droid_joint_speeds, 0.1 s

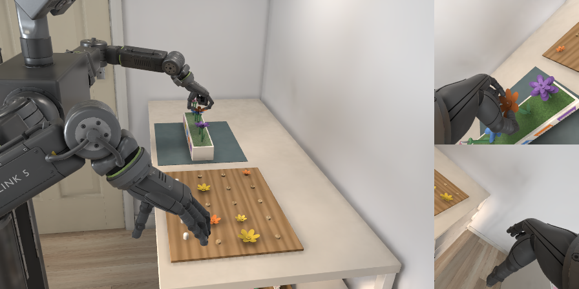R joints -63 72 92 125 88 -82 17, 360 -440 286, 0 0 -100, 100 0 0, 81, tips 13 -10 103, 18 89 104, 3 90 105, -11 90 102, -24 88 86. L joints 103 97 -107 114 70 -54 28, 447 454 155, 0 1 -100, -100 -9 0, 20, tips 14 -16 90, 14 -62 92, 5 -37 57, -8 -35 51, -18 -34 46. Torso joints 720. Base. Camera 376 -924 661, 9 90 -42, 100 -8 4

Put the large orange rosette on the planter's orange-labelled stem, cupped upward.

[0.00, 0.00, 0.00, 0.00, 0.00, 0.00, 0.00, 0.00, 0.000, 0.000, 0.000, 0.000, 0.000, 0.000, 0.000, 0.000, 0.000, 0.000, 0.000, 0.000, 0.000, 0.000, 0.000, -0.05, -0.01, -0.04, 0.00, -0.06, 0.08, 0.05, 0.93, 0.000, 0.000, 0.000, 0.000, 0.000, 0.000, 0.000, 0.000, 0.000, 0.000, 0.000, 0.000, 0.000, 0.000, 0.000, 0.000, 0.000, 0.000, 0.00]
